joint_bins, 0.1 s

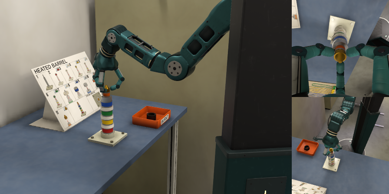R joints -56 32 85 -10 -78 -166, 393 423 207, 0 0 -100, -76 -65 0, 29, tips 0 -23 136, 19 11 136, -20 11 136. Torso joints 840. Base. Camera -1011 436 652, 94 -11 -32, -12 -99 0

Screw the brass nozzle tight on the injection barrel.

128 128 128 128 128 128 54 128 127 128 128 128 128 128 128 128 128 128 128 128
